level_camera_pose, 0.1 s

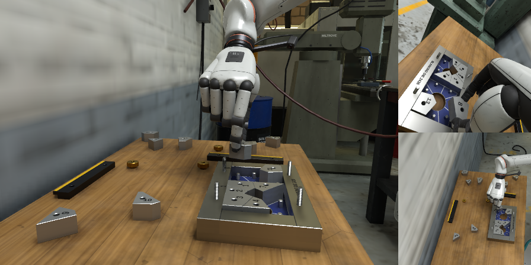R 82 141 617, -2 100 -1, -28 -1 -96, 22, tips 22 36 176, 22 96 178, 9 64 89, -14 61 79, -31 59 72. Base. Camera 243, 0 20 98, 100 -1 0
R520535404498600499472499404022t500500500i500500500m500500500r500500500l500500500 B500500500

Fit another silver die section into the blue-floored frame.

R521537404500600498473498404007t502523494i503477494l501500500
